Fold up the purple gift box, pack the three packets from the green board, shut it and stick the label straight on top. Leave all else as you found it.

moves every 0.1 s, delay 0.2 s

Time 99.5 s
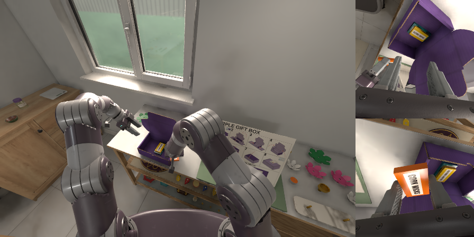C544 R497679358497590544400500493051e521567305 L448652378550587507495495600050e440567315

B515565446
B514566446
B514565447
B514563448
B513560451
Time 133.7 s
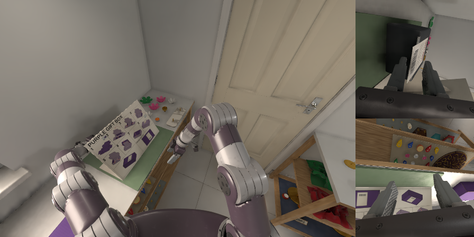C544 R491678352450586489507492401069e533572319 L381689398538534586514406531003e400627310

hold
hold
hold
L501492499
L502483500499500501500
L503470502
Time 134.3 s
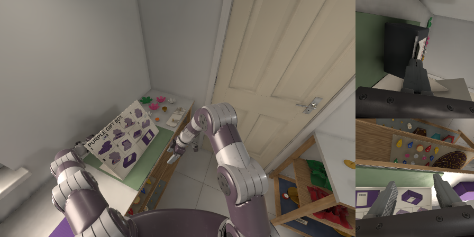C544 R491678352450586489507492401069e533572319 L382688398538534586513406531000e400626310

L503463503
L504456503501501499500
L506451502503501496500
L510443501506501493500
L514435501509502492500
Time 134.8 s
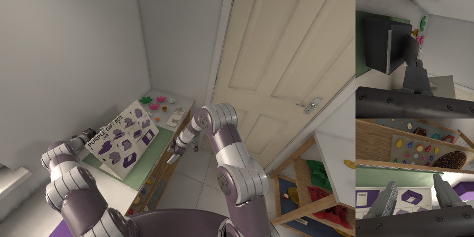C544 R491678352450586489507492401069e533572320 L383667400539531587511405529000e401608311

L519432499508502494500
L524435496507501497500
L531440493505500501500
L539447489503499504500
L549461484503500503500
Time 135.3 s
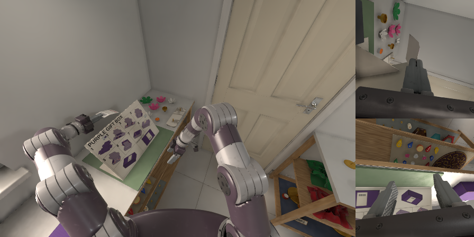C544 R491678352450586489507492401069e533572320 L392636400541517589504402517000e410583307

L557474480503500500500
L560488477503500498500
L561498474503501498500
L560502473503503501500
L556502475503504504500
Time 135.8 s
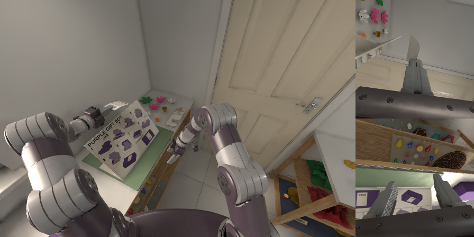C544 R491678352450586489507492401069e533572320 L420621390539513591505401512000e428563298

L535501484
L513500493500502502500
hold
hold
hold
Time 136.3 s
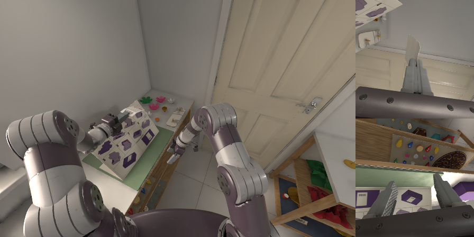C544 R491678353450586489507492401069e533572320 L438622382541512590509401509000e435559294

L501499499
B500500502
B501498506
B502496513
B503494520
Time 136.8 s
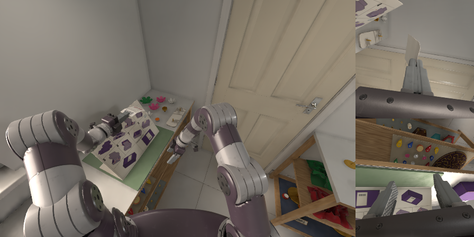C544 R491678353450586489507492401069e533572320 L438622382542512590509401509000e435559294

B504492527
B505490534
B506488541
B507487547
B508485552
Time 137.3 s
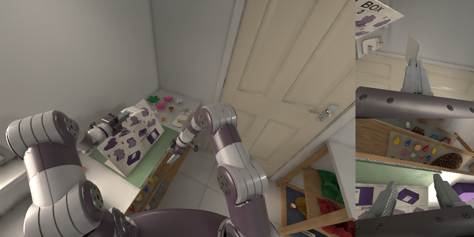C544 R491678353450586489507492401069e533572320 L438622382542512590509401509000e435559294

B508484557
B509482562
B510481566
B511480570
B512479574
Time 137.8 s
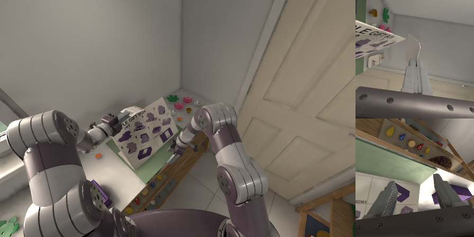C544 R491678353450586489507492401069e532572321 L438622382542512590509401509000e435559293

B512478577
B512478579
B513477581
B513477582
B513477582
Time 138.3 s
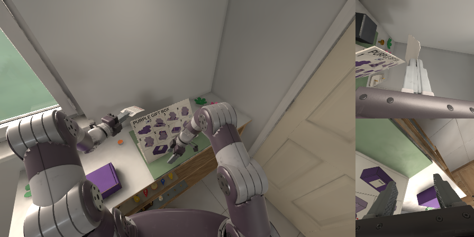C544 R491678353450586489507492401069e532572321 L438622382542512590509401509000e435559293

B513477582
B513477582
B512477581
B512477579
B512478576
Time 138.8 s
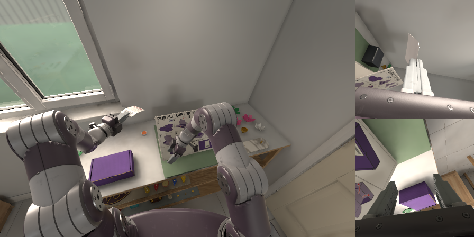C544 R491678352450586489507492401069e533572320 L438622382542512590509401509000e435559294

B512480573
B511481569
B510481565
B509482561
B508484556
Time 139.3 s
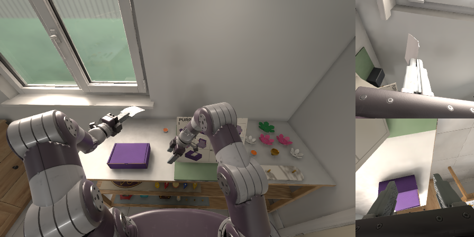C544 R491678352451586489507492401069e533572320 L438622382542512590509401509000e435559294

B507486551
B507487545
B506489539
B505491532
B503493526
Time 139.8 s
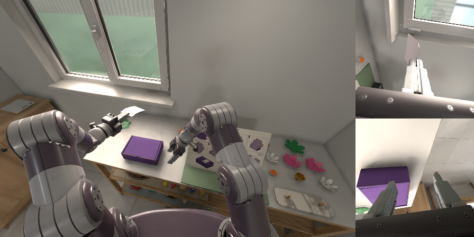C544 R491678352450586489507492401069e533572320 L438622382542512590509401509000e435559294

B502494519
B502496512
hold
hold
hold
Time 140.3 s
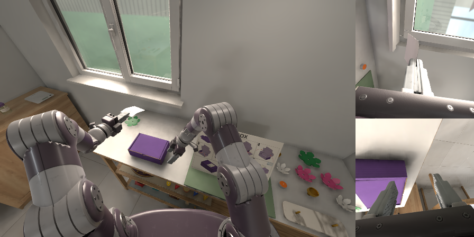C544 R490678353450586489507492401069e533572320 L438622382542512590509401509000e435559295

hold
hold
hold
R499498507495516502500 L514525497498500499500
R496496515489531503500 L526551496495501499500
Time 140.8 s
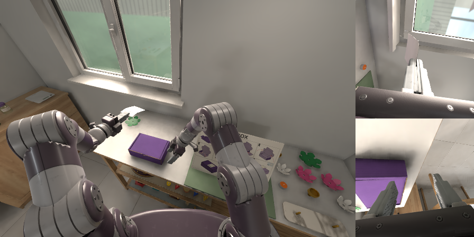C544 R491678352450586489507492401069e533572320 L438622382542512590509401509000e435559294

R496496518487536504500 L529562498495504500500
R497495519487536505460 L528563499496506500500
R497495518487536506460 L528562492494501501500
R497495517486535507460 L527558484492494503500
R498494516485535509467 L519554475490489504500
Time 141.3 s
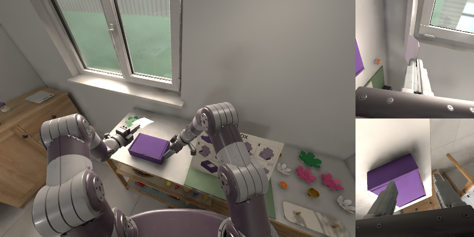C544 R488677361442581503454470417049e534573320 L451651381547519586509402516000e435577309

R499494515484534510500 L509548472490487505500
R499495516483533511500 L503529481493491504500
R498495517483532512500 L501509493
R498495518484532512500
R500495518484533511500
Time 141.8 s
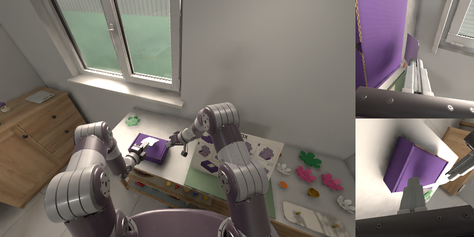C544 R487674372435573521424437481000e535574322 L457674371530534589511406532000e441586313

R502496519484534509500
R503498518486532507500
R503499510492520504500
hold
hold
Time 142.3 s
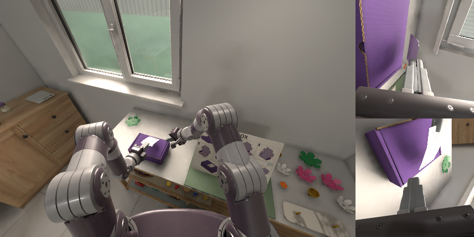C544 R487673381439570537440429537000e534574322 L458674371530534589511406533000e441586313

hold
L500508499
R497500501 L500516499500499500500
R483506508 L500519499
R468513514 L500519499
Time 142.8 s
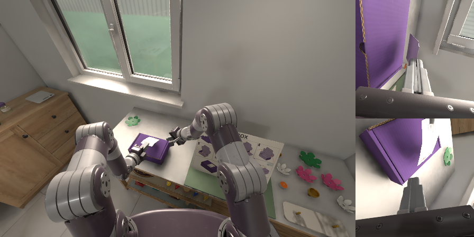C544 R487673381440570538441429538000e533575322 L457677371530535589511406533000e441589315

R463518517 L500517499
R463521517 L500514499
R465525514 L501511499
R470527511 L501508499
R483521506
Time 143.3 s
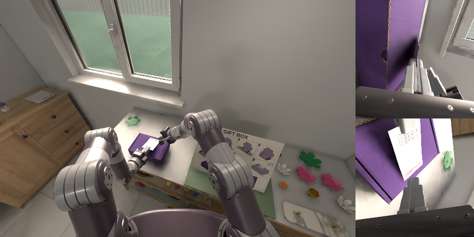C544 R468684390440571537440429538000e522590326 L458687371529534589511406533000e441598317

R495513502501500500500 L501500499
R501508500
R502505499 L501498499500500500512
R502504499
L500497497
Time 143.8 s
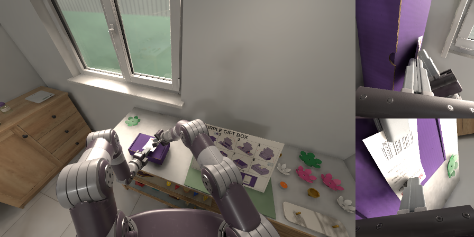C544 R463691392440570538441429537000e518599328 L457689371529534589511406533000e441600318

L497495487
L493496476
R502505501 L490500466
L489506467501500500488
L495521484
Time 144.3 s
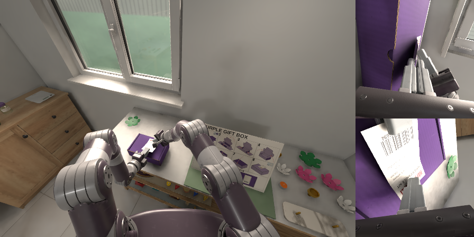C544 R463691392439570538441429537000e519599328 L455688363529535589511406533012e436599315

L500530499
L502519502
hold
hold
R501499499500500500500
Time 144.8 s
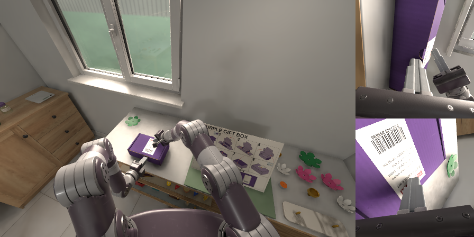C544 R463691392440570538441429537000e519599328 L454697359529534589511406532000e433609315

hold
L501499500
hold
L501499499
L501500500
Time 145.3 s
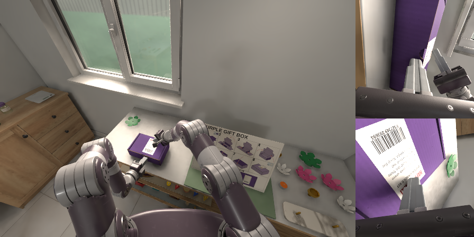C544 R463691392440570538441429537000e519599328 L454697359529534589511406532000e433609315

R501501498499501500500 L501505504500502500500
R501502496499502499500 L500509507500503500500
R499503493 L500507505
R497503487
R492503473
R486504457499500500500
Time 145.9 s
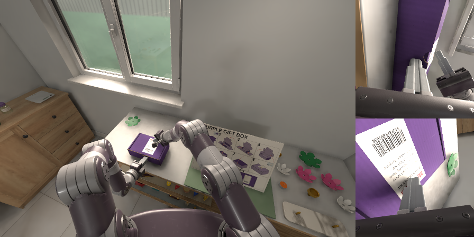C544 R462691391441570540441429538000e518597327 L454700362532534589511406532000e432612316

R483504450
R484503453
R491498470
R497492491
R500491519
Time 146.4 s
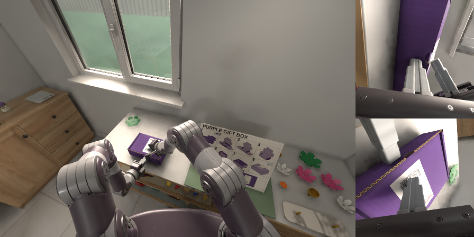C544 R455691370441570540441429539000e511591318 L454700362532534589511406532000e433612316

R501494540
R502496549
R503497547
R504503532
R503508514
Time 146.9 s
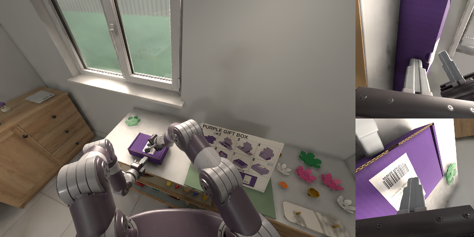C544 R455689389441571539441430539000e514597325 L454700362532534589511406532000e433612316

R501506501
R498503492
R492503475
R486504457
R484504450
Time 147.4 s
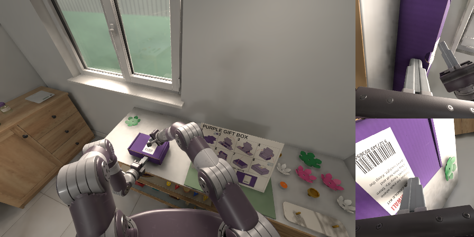C544 R454691389441570540441429539000e513599325 L454700361532534589512406532000e432612316

R486503453
R492498470
R499492489
R513492506
R527496516
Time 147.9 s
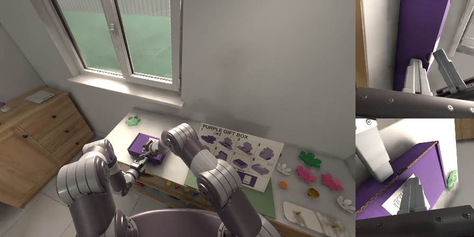C544 R448691372441570540441429539000e508592318 L454700362532534589511406532000e433612316

R532497521
R533497522
R532497521
R530498520
R519503515
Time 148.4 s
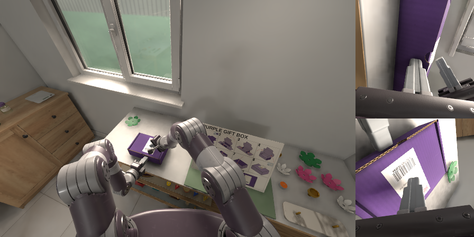C544 R464689383441571539441429539000e518592325 L454700362532534589511406532000e433612316

R508509508
R501507500
R498503492
R492503475
R486503458
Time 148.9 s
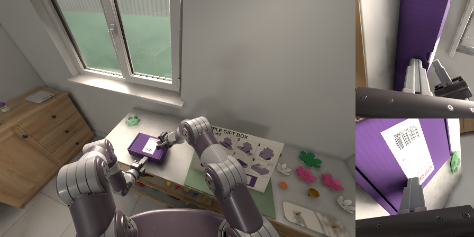C544 R469691388441571539441429539000e521594327 L454700362532534589511406532000e432612316

R483503450
R484503454
R490503471
hold
R500502496
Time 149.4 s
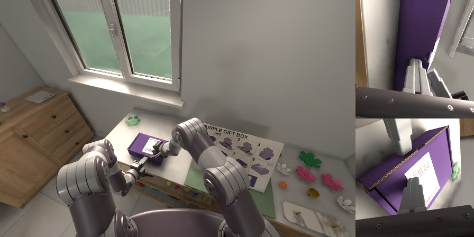C544 R462692368441570540441429539000e514589319 L454700362531534589511406532000e433612316

hold
R501500497
R500492497
R501481498 L501498499
R507465499 L498496491
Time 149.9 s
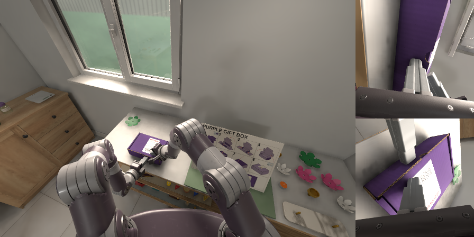C544 R462691367441571539441429539000e514588318 L454700362532534589511406532000e433612316

R516455499 L493492483
R526456498 L483481487
R536462498500500500540 L473470495500500500540
R542469499500500500540 L470466500500500500540
R543476500500500500540 L469465501500500500540
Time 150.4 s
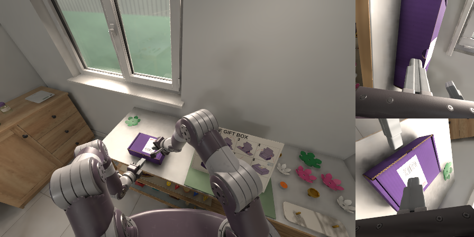C544 R470672366441571539441429539000e524570313 L448694357531534589511406532000e425604310

R528487499499500500517 L469465502500500500523
R510495499 L471468501
R501499500500500500500 L482480500
L494493500
hold
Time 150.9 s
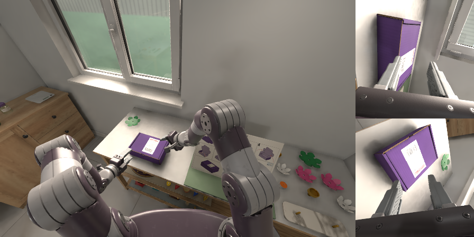C544 R484664367441571539441429539050e532564311 L431676358531534589511406532050e417588301

R502499499
hold
hold
hold
hold
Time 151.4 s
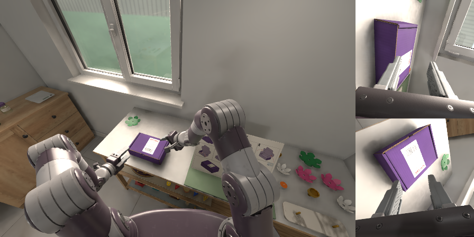C544 R484664367441571539441429539050e532564311 L431676358531534589511406532050e417588301

hold
hold
hold
hold
hold
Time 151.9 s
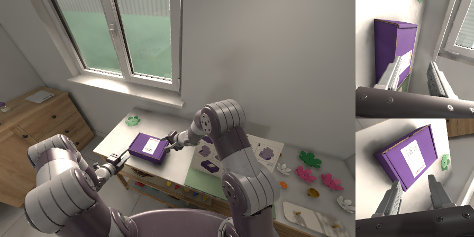C544 R484664367441571539441429539050e532564311 L431676358531534589511406532050e417588301

hold
hold
hold
hold
hold
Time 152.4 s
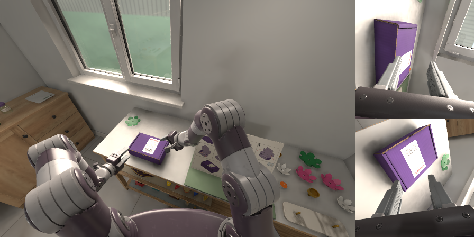C544 R484664367441571539441429539050e532564311 L431676358531534589511406532050e417588301

done
